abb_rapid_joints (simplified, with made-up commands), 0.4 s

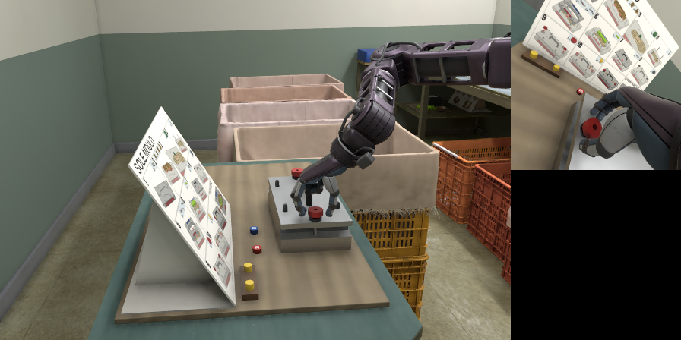R joints 85 42 -108 126 36 -78 97, 455 -89 95, 0 -1 -100, 100 -1 0, 38, tips 12 14 104, 20 64 105, 5 64 105, -8 34 51, -18 33 47. Torso joints 664. Base. Camera 367 758 483, 22 -91 -34, -97 -23 -2
MoveAbsJ [85.1,41.7,-107.6,126.4,36.1,-77.7,96.5], v10, fine, tool0;
g_MoveTo 37.6;
Set_thumb [12.0,14.1,104.4];
Set_index [19.8,64.5,105.2];
Set_middle [5.0,64.0,105.4];
Set_ring [-8.3,33.9,51.3];
Set_little [-18.3,33.4,46.6];
Set_torso [664.4];
Set_base [0.0,0.0,0.0];

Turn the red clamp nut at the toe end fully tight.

MoveAbsJ [86.8,41.7,-107.9,126.9,37.6,-77.7,96.6], v20, fine, tool0;
g_MoveTo 36.0;
Set_thumb [12.4,14.3,104.4];
Set_index [19.9,63.5,105.2];
Set_middle [5.1,63.5,105.4];
Set_ring [-8.2,33.7,54.6];
Set_little [-18.4,33.4,48.2];
Set_base [0.0,0.1,0.0];
